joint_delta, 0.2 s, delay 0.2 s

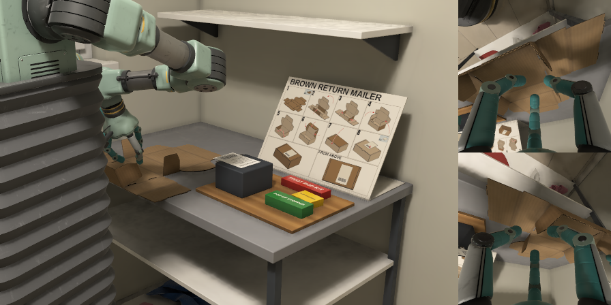R joints 67 12 -105 114 73 -109 75, 418 5 105, 41 0 -91, 33 93 15, 49, tips 0 -33 147, 28 16 147, -28 16 146. L joints 25 28 -26 108 79 -122 -24, 495 213 106, 26 -14 -96, 18 98 -9, 35, tips 0 26 146, 22 -13 146, -22 -12 147. Torso joints 457. Base. Camera -701 -956 592, 82 48 -31, 51 -86 1

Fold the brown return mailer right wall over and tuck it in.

R451607411634298448546501t500500500i501500500m500500500 L603401451331604450493501t500500500i501499500m500500501 B500500500
